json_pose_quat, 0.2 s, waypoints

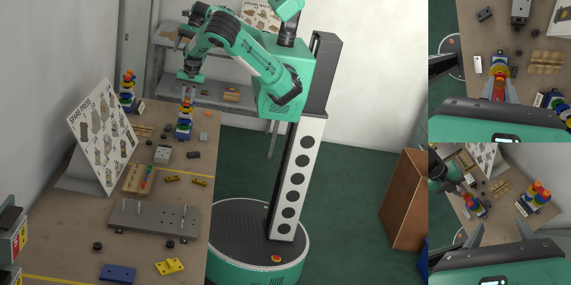R 473 -141 1102, 29 50 -82, 86 -51 0, 73. L 430 102 975, 0 0 -100, 98 -19 0, 24. Base. Camera 488 2007 1771, -9 -89 -46, -99 3 15
{"right": {"position": [0.473, -0.141, 1.102], "rotation": [0.151, -0.827, -0.473, -0.263], "gripper": 0.073}, "left": {"position": [0.430, 0.102, 0.975], "rotation": [0.000, -0.772, -0.636, -0.002], "gripper": 0.024}, "base": [0.000, 0.000, 0.000]}

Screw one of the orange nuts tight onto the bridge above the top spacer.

{"left": {"position": [0.430, 0.101, 0.975], "rotation": [0.001, -0.783, -0.622, -0.002], "gripper": 0.000}}
